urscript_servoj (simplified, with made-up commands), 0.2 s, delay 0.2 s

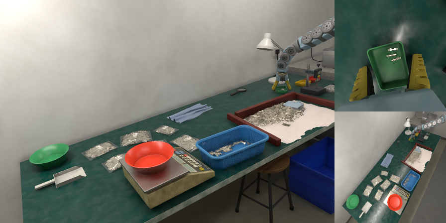R joints -60 15 -19 1 -41 -19 -114, 77 561 763, 12 11 -99, 71 -70 0, 92. Torso joints 446. Base. Camera -1630 -773 1503, 41 83 -37, 86 -49 -13
servoj([-1.0536, 0.2591, -0.3367, 0.0216, -0.7104, -0.3283, -1.9894])
rq_move(0)
set_torso([0.446])
set_base([0.000, 0.000, 0.0000])

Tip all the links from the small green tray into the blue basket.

servoj([-1.0409, 0.1599, -0.3864, 0.1002, -1.1399, -0.3293, -1.9142])
set_base([0.000, 0.000, -0.0002])
